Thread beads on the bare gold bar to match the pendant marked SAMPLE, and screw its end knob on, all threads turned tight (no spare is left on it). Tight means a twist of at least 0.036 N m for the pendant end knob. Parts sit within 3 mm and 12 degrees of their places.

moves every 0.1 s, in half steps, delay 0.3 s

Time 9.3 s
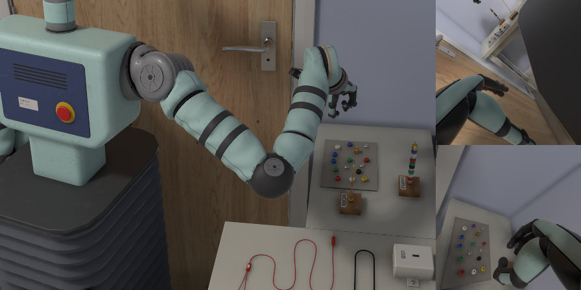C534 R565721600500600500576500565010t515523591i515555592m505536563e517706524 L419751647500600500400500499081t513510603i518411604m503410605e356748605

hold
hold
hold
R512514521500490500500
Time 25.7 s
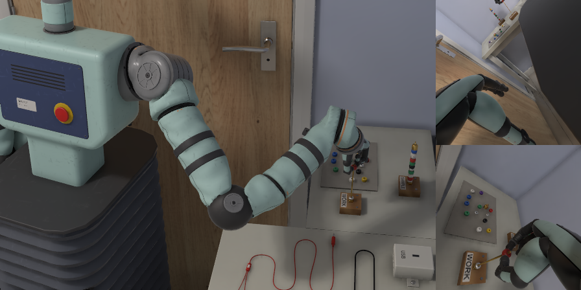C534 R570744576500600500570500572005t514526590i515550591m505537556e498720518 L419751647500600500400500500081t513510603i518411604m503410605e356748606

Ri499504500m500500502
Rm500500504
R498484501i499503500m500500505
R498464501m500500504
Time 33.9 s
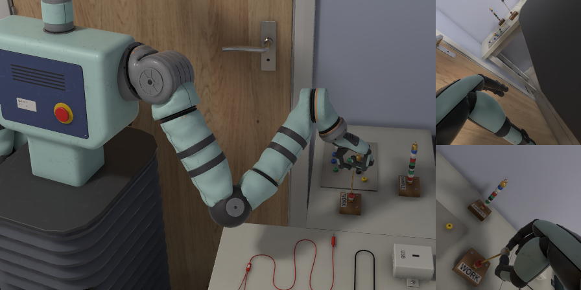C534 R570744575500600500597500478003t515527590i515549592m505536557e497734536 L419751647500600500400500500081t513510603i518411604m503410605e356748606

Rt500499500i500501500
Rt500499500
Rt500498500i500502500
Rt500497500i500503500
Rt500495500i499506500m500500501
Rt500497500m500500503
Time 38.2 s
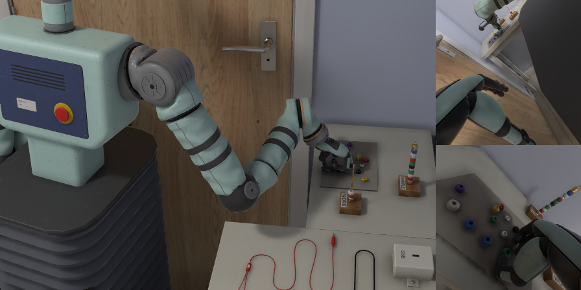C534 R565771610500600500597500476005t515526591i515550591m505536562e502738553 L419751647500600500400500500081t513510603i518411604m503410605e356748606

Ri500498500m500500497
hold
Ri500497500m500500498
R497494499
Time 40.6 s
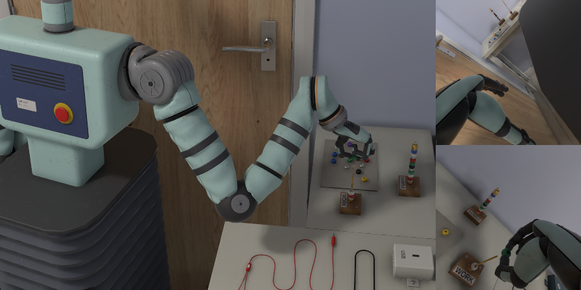C534 R570736575500600500597500477004t514527590i516549591m506537556e501734540 L419751647500600500400500500081t513510603i518411604m503410605e356748606

R499510498
R499522498
R498520501
R497514499t501503500i500497499
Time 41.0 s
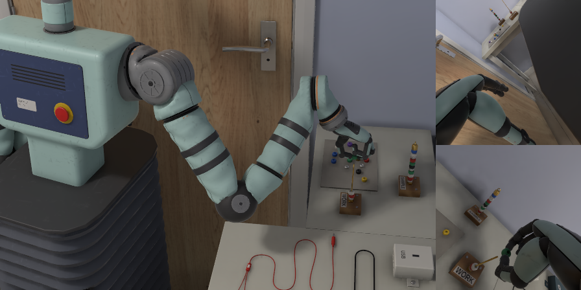C534 R570737575500600500597500478004t514527590i516549591m506537556e500734539 L419751647500600500400500500081t513510603i518411604m503410605e356748606

R497514499
R498516501
R498510501
hold
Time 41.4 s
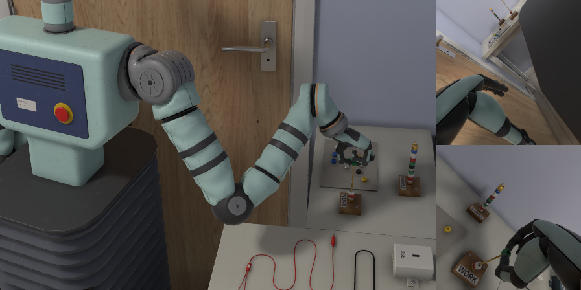C534 R570742575500600500597500478004t515527590i515549591m506537556e498735538 L419751647500600500400500500081t513510603i518411604m503410605e356748606

R499496498
hold
R497496499
hold
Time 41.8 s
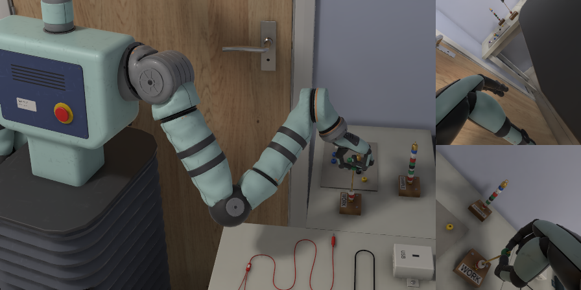C534 R570744575500600500597500478004t515527591i515549591m506537556e497735537 L419751647500600500400500500081t513510603i518411604m503410605e356748606

Rt500502499i500498499
Rt500500499i500499500
Rt500499500i500501500
Rt500498500i500502500
Rt500498500i500503499
Rt500497500i500503499
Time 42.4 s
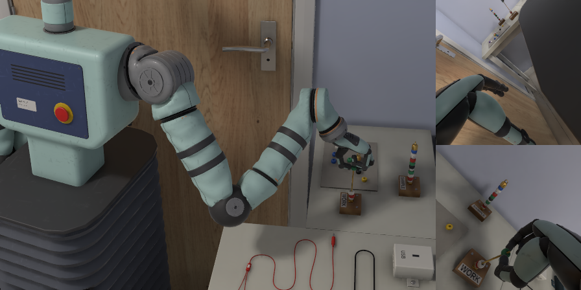C534 R570744575500600500597500478005t515526591i515549592m506537556e497735537 L419751647500600500400500500081t513510603i518411604m503410605e356748606

Ri499504500m500500502
Rt499499500m500499504
R497484499m500500504
R497464499m500500504
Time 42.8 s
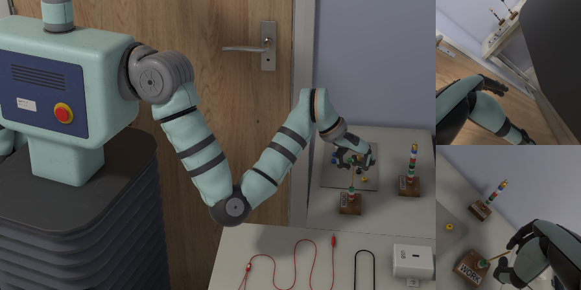C534 R570744575500600500597500478010t515523591i515553591m506537556e497735537 L419751647500600500400500500081t513510603i518411604m503410605e356748606

R503462517e528496523
R514476547e538496540
R523496570500502500500m500500501e539498554
R526516584e536498558
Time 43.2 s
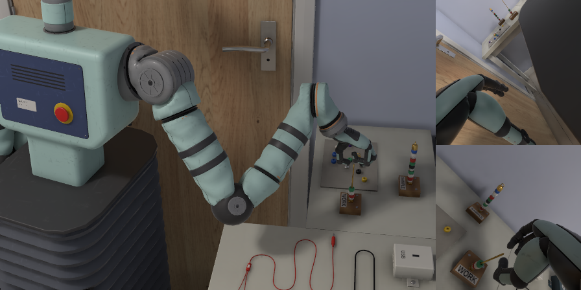C534 R570739576500600500597500478010t514523591i514555591m506537561e500735540 L419751647500600500400500500081t513510603i518411604m503410605e356748606

R527532589e532496551
R526542587e526494545
R523554579e522494538
R522564573e518494534
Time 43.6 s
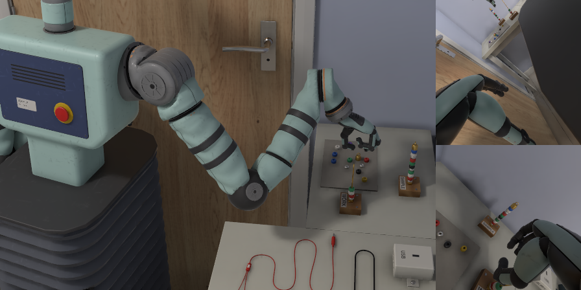C534 R576742594499600499597500477010t514523591i514555591m506537562e509734552 L419751647500600500400500500081t513510603i518411604m503410605e356748606

R517562560502502499500e513496530
R510550541
R504532523
R501512509
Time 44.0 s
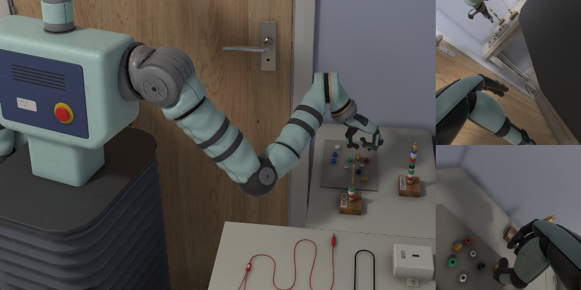C534 R582756610499600499597501476010t514523591i514555591m506537562e513733561 L419751647500600500400500500081t513510603i518411604m503410605e356748606

hold
hold
hold
R497522499
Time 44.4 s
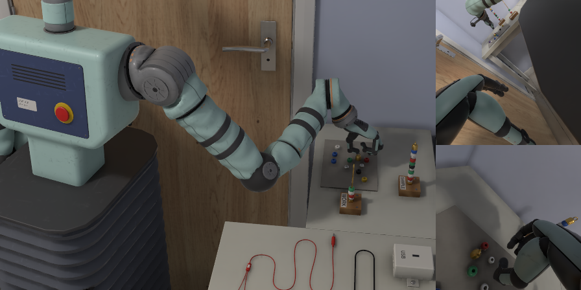C534 R583761614500600500597500476010t514523591i514555591m506537562e513733563 L419751647500600500400500500081t513510603i518411604m503410605e356748606

R496544500
R496542500
R497528499
R497516499
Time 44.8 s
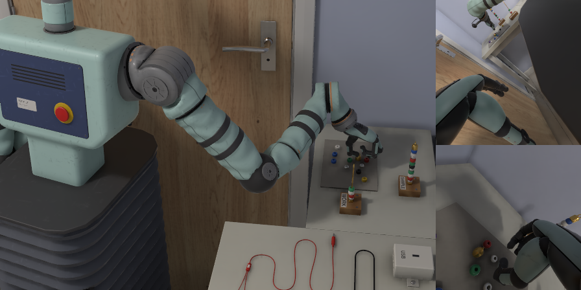C534 R583766614500600500597500476010t514523591i514555591m506537562e513733562 L419751647500600500400500500081t513510603i518411604m503410605e356748606

R497508499
hold
hold
Rt500503500i500498501
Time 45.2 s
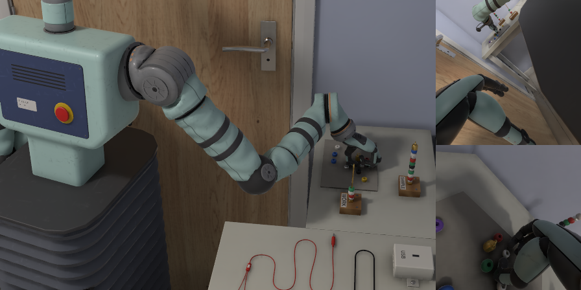C534 R583771614500600500597500476010t514523591i515555591m506537562e512734562 L419751647500600500400500500081t513510603i518411604m503410605e356748606

Rt501505500i501496501
Ri501496501
R497500499i500495500
Ri500495500
Rt500501500
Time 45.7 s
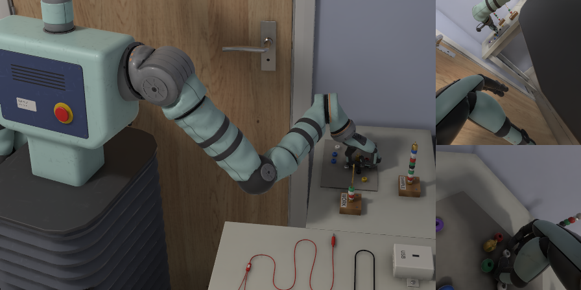C534 R583771614500600500597500476006t515526591i515553591m506537562e512733562 L419751647500600500400500500081t513510603i518411604m503410605e356748606

Rt500498500i500499500
Rt500501498i500498498m500500499
Rt500505497i501495497m500500497
hold
